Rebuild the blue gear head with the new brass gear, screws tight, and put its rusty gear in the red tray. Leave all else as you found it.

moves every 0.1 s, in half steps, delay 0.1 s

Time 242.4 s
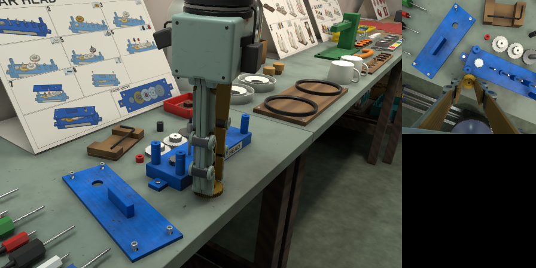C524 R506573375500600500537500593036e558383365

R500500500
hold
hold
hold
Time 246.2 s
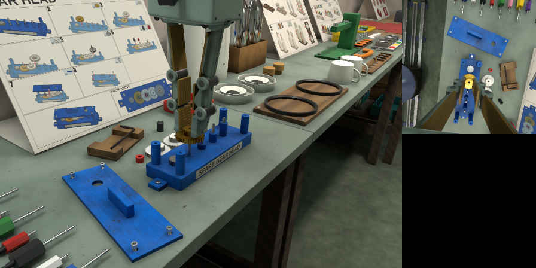C524 R498560393500600500420500560022e562378375

R500528500
R500524500
R500518500
R500508500
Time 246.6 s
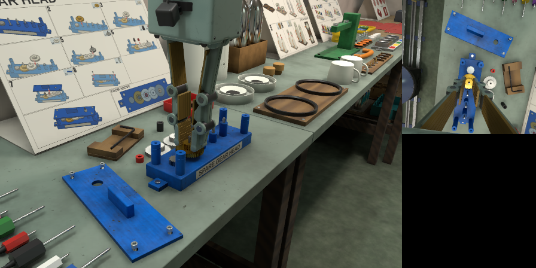C524 R498566393500600500420500560022e560383376

hold
hold
R500500500500500500514
hold
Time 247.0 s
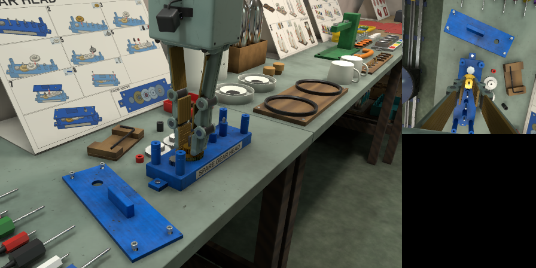C524 R498567393500600500420500560024e560383376

hold
hold
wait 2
R500478500
R498456501
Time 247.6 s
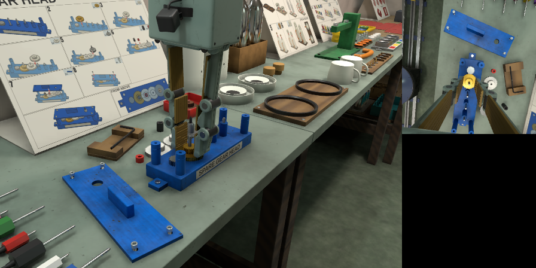C524 R498566393500600500420500560036e561382376

R493444505
R488454511
R473474521
R461492532499500498500
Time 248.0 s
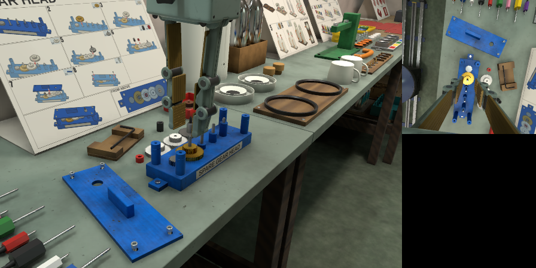C524 R496556395499600500420499560036e564376376

R450512540
R447518544
R456530535
R468542524
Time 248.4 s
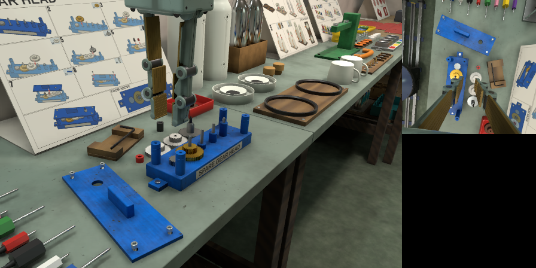C524 R486557403501600499420501560036e560387381

R485542510
R495530503
R500516500
hold
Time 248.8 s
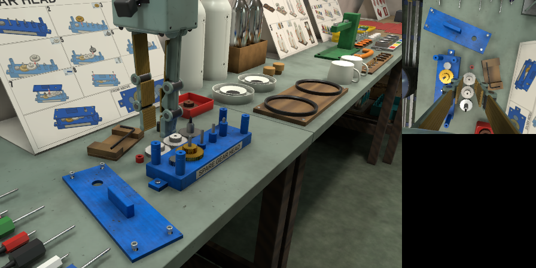C524 R483565405501600499420501560036e558393382

R500500500
hold
R500504500
R500518500
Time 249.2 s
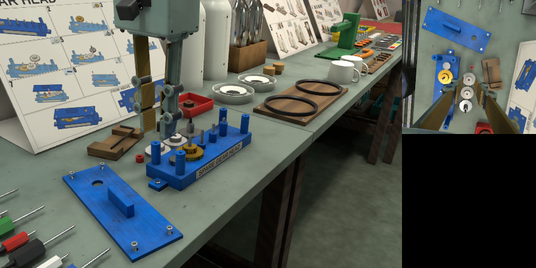C524 R483565405500600500420500560036e558392382

R500534500
R500538500
R502528499
R500512500
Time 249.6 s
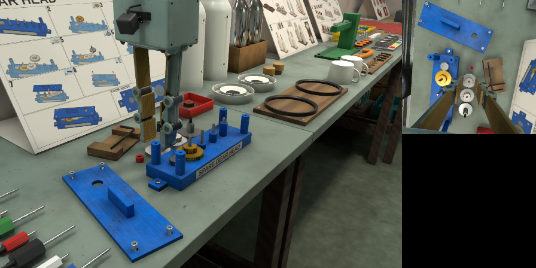C524 R483572405500600500420501560036e556398383

R500504500
hold
R500500500500500500479
hold
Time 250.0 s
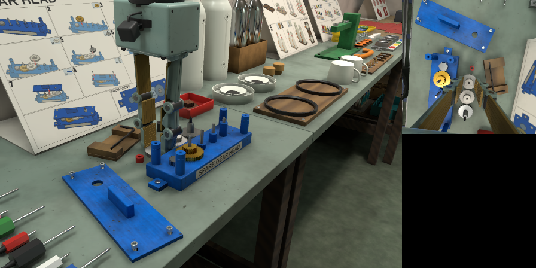C524 R483573405500600500420500560036e556398383

hold
hold
hold
hold
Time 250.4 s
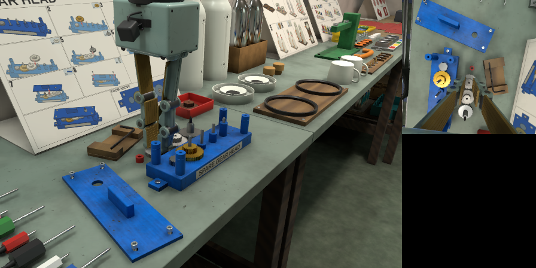C524 R483573405500600500420500560021e556398383

hold
R500500500500500500493
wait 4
R500474500
R500446500
R504424499
R515430497
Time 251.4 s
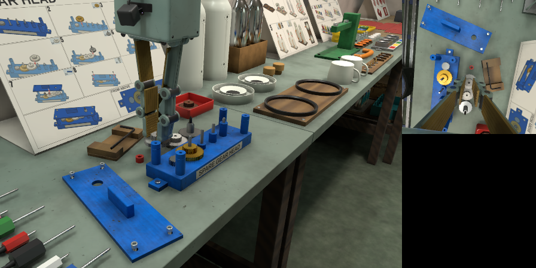C524 R483563405499600500420499560021e559390382

R536450492
R557472485
R571492483
R574496483
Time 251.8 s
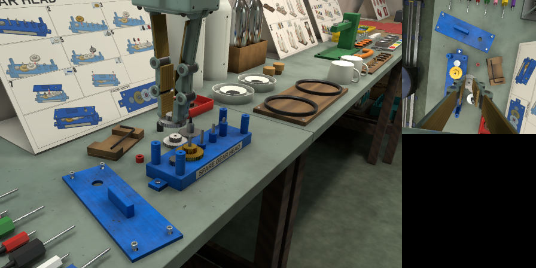C524 R494556402499600500420499560021e564378381

R559498486
R539502490
R518502495
hold
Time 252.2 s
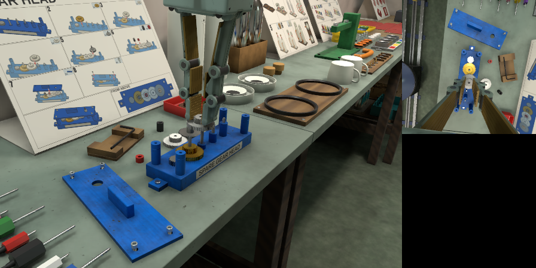C524 R503556400499600500420499560021e567373380

hold
hold
hold
hold
R500506500
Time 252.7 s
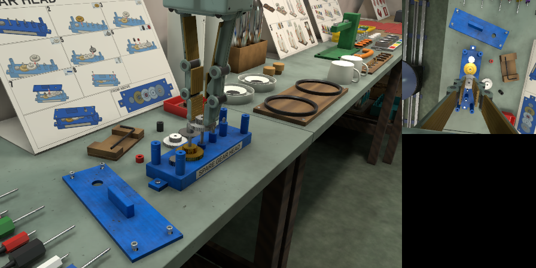C524 R503556400500600500420500560021e566373380

R500510500
R500512500
R502512499
R500522500
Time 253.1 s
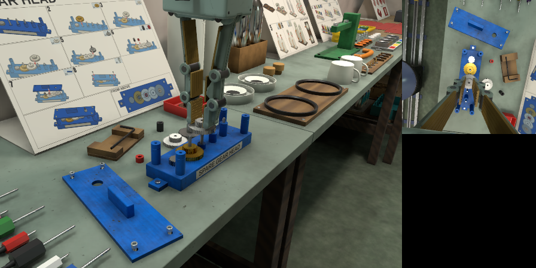C524 R503558400500600500420500560021e566375381

R500530500
R500530500
R500520500
R500510500
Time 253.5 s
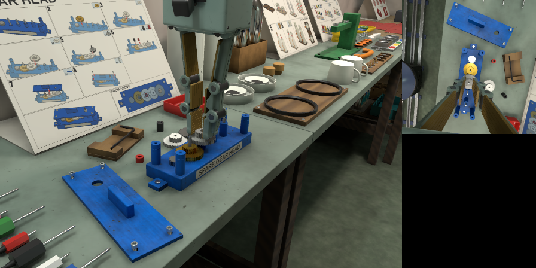C524 R503563400500600500420500560021e563379381

hold
hold
hold
R500500500500500500514
hold
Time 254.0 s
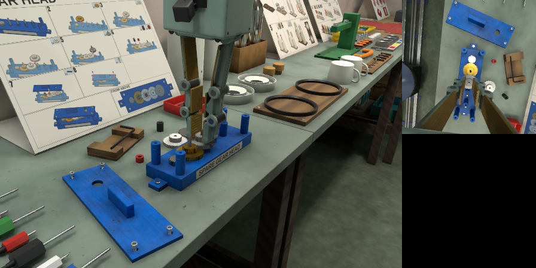C524 R503564400500600500420500560021e563380381

hold
hold
hold
hold
R500476500
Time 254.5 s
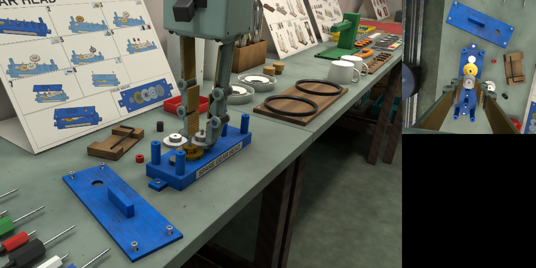C524 R503564400500600500420500560036e563380381

R498454504
R487452516
R474472533
R461494549
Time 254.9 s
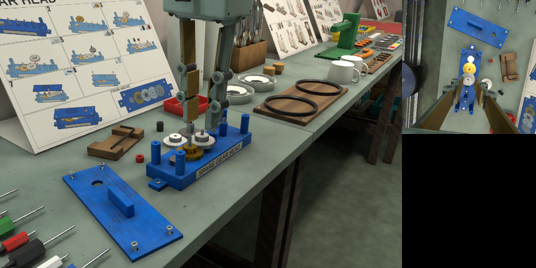C524 R502556402500600500420500560036e566375382

R452508557
R454530553
R465542544
R480542524
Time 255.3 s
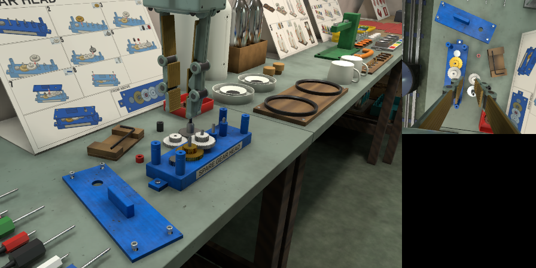C524 R493559414502600499420502560036e563386389

R491536508
R498520501
hold
R502500499
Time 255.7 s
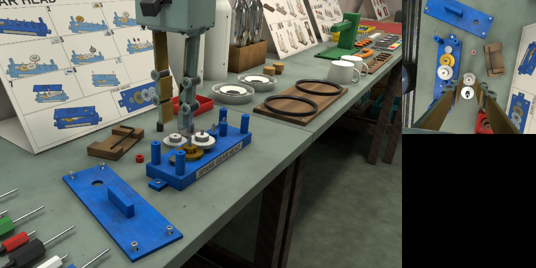C524 R491565416501600499420501560036e561390390

hold
R500504500
R500518500
R500534500
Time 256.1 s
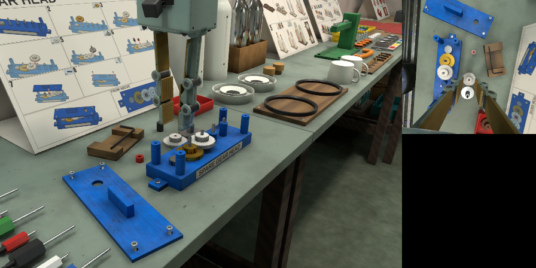C524 R491566416500600500420500560036e561391390

R502538499
R500526500
R500514500
hold
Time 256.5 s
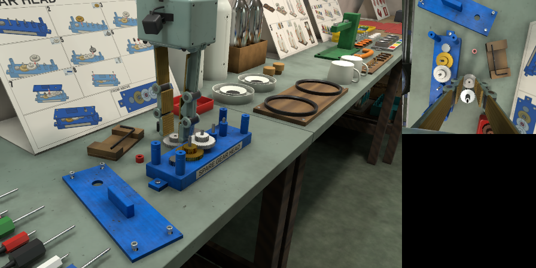C524 R491572416500600500420501560036e559396390

hold
R500498500501500502479
hold
hold
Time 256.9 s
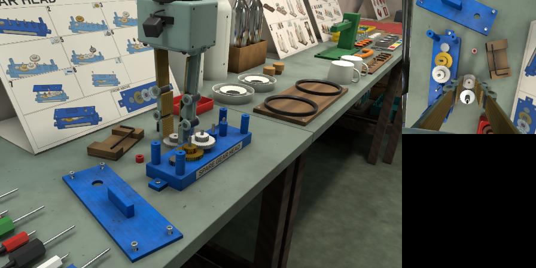C524 R491573416500600500420500560033e559395390

hold
hold
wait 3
R500474500
R500446500
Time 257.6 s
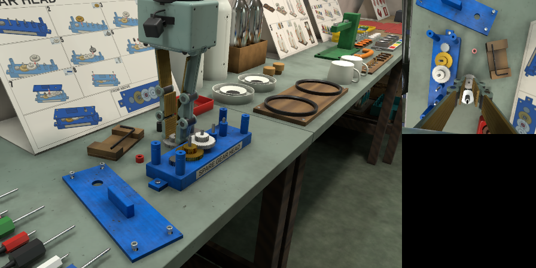C524 R491572416500600500420500560021e560394390

R503426498
R509430496
R531450486
R549470476
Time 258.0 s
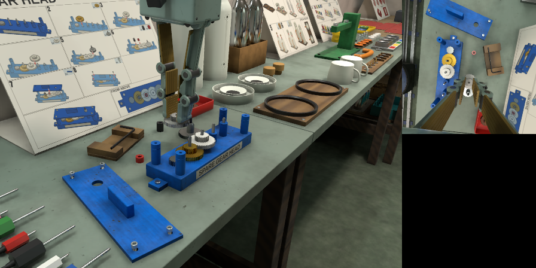C524 R493558415499600501420499560021e565381388

R562490470
R566496469
R555500477
R536500485
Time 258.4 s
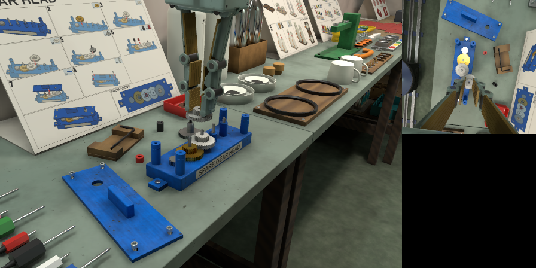C524 R506556409498600501420498560021e569372386

R517502493
hold
hold
hold
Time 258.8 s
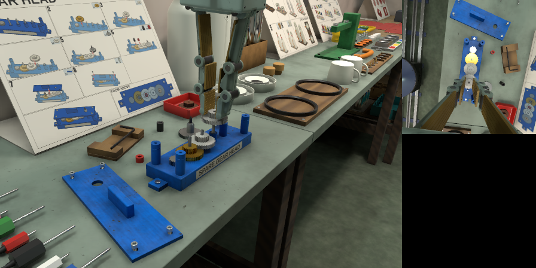C524 R509556407500600500420500560021e569372385

hold
R500504500
R500508500
R500510500
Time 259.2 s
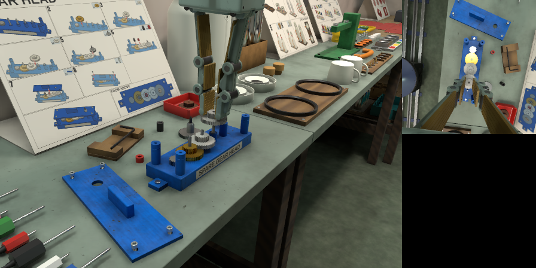C524 R509556407500600500420500560021e569372386

R500510500
R500514500
R500520500
R500520500
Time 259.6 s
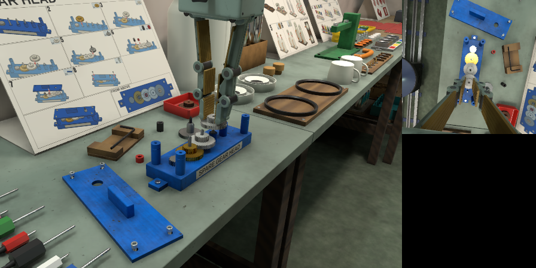C524 R509559407500600500420500560021e568375386

R500514500
R500508500
hold
hold
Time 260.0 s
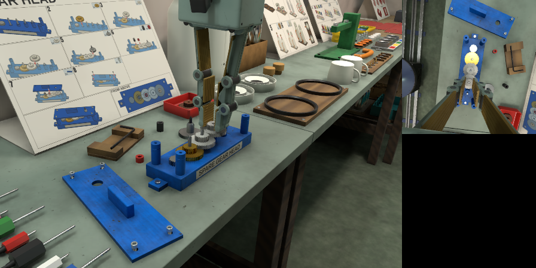C524 R509562407500600500420500560021e567376386

hold
R500500500500500500514
hold
hold
hold
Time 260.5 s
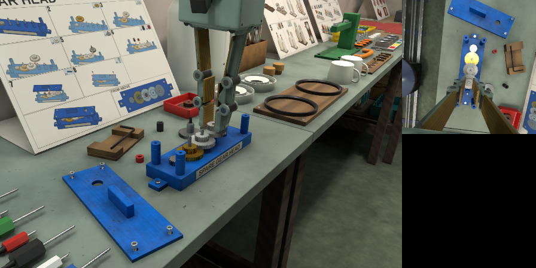C524 R509562407500600500420500560031e567376386

hold
hold
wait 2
R498478501
R496460508500500500492
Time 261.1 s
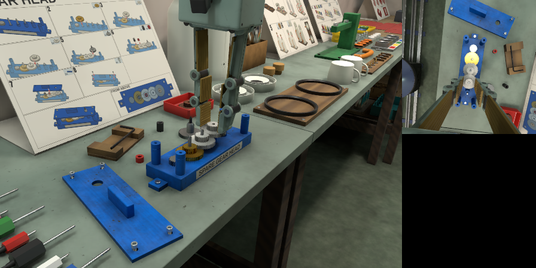C524 R509561407500600500420500560036e567375386

R485462525
R475484544
R463502562
R461510570
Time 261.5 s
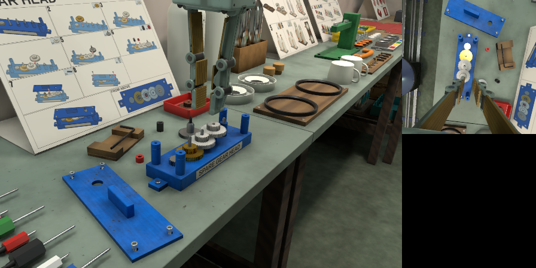C524 R504555416500600500420500560028e569376390

R465528563
R473542545
R485542525
R494534509
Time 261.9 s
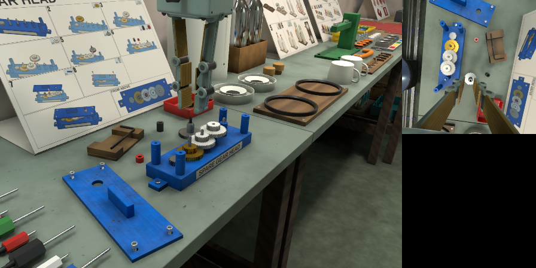C524 R498563426501600499420502560028e566387397

R500518500
hold
hold
hold
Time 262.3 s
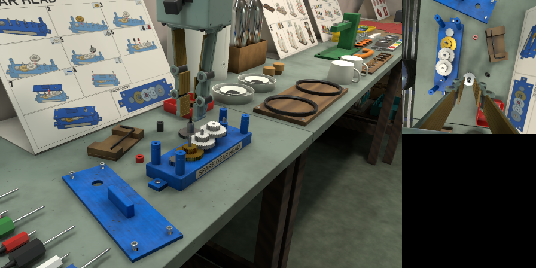C524 R498565426500600500420500560028e565388397

R498474501
R499446498
R494432492
R488444482
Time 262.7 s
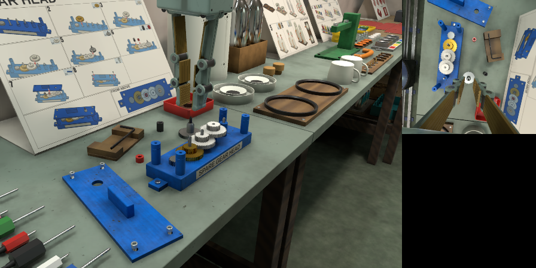C524 R498556426499600501420499560028e568381395

R476464465
R467480452
R468494457
R476498468
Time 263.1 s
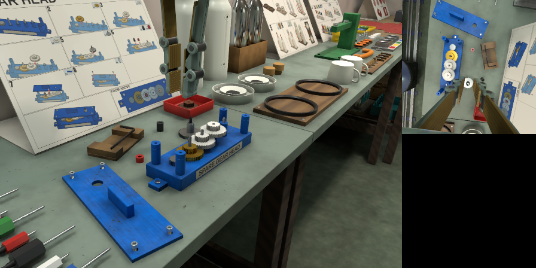C524 R491550417500600501420500560028e566379389

R487498485
R497500495
hold
hold
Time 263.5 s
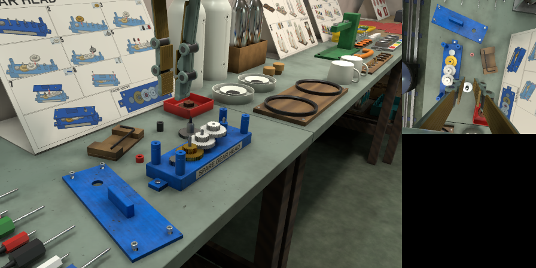C524 R490550415500600501420500560028e566379387

R508514512
R520528525
R528540537
R530542540
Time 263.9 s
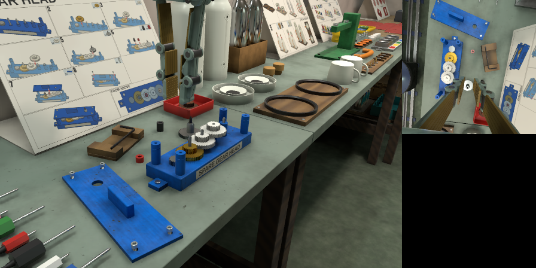C524 R493555420500600500420500560028e566382391

R527542535
R519538528
R512532518500500500500
R507526510
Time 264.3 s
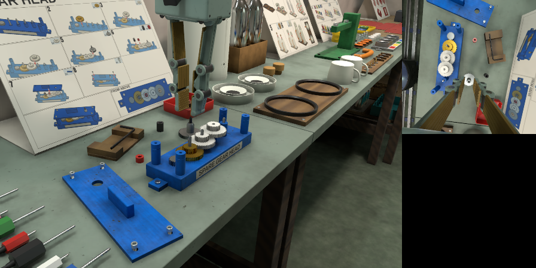C524 R498563426500600499420500560028e566387397

hold
R500502500
hold
hold
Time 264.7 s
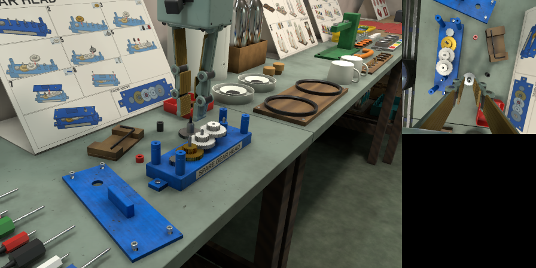C524 R498565427500600500420500560028e565388397

R500472500
R499444498
R494432492
R488444482
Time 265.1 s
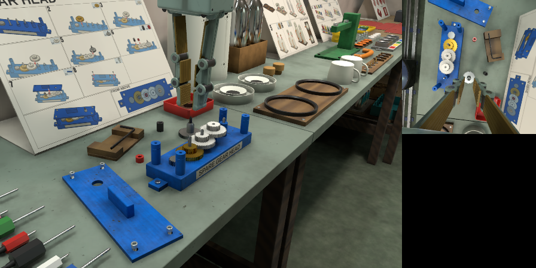C524 R498556426499600500420499560028e568381396

R475464464
R467480452
R468494457
R476496468
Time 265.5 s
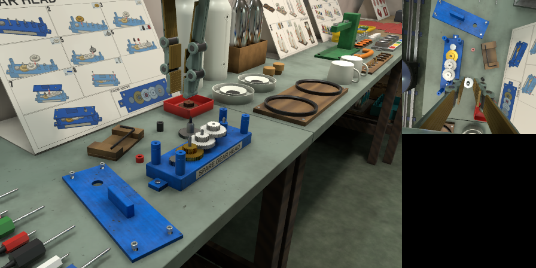C524 R492550417500600500420500560028e567379389

R489498484
hold
hold
hold
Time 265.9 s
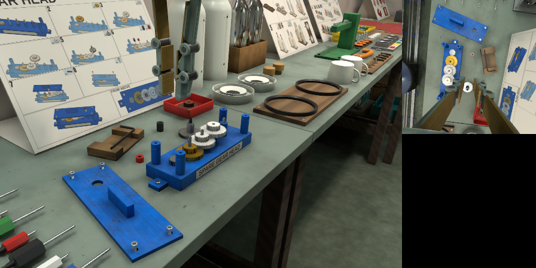C524 R490550415500600500420500560028e566379388

R508512512
R518526526
R525540536
R527544540
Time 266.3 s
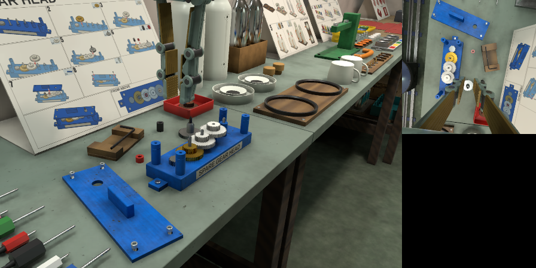C524 R493555420500600500420500560028e566382392

R527542535
R522538529
R512532518
R506526508
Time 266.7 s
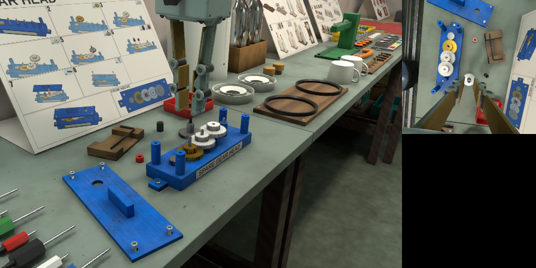C524 R498564426500600499420500560028e566387397

R501512502
hold
hold
R500472500
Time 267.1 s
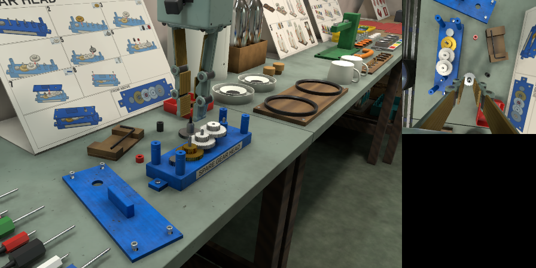C524 R498565426500600500420500560028e565388397

R499446498
R494430492
R488442482
R475464464
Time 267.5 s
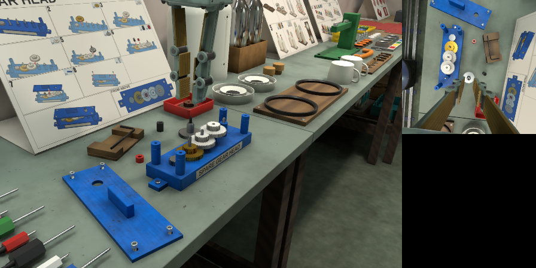C524 R497553425499600500420499560028e569379394

R465482453
R468494457
R476496468
R489498484
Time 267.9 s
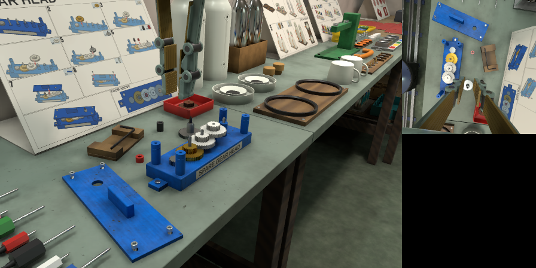C524 R490550416500600500420500560028e566379388

hold
hold
hold
R508514512
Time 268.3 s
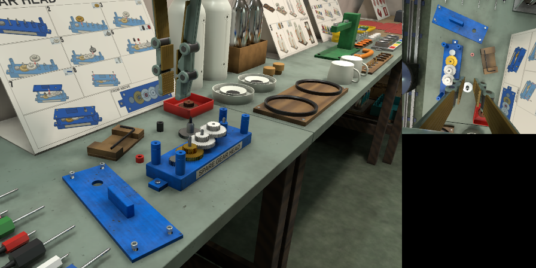C524 R490550415500600500420500560028e566379388

R518526526
R526540538
R530542540
R527542535
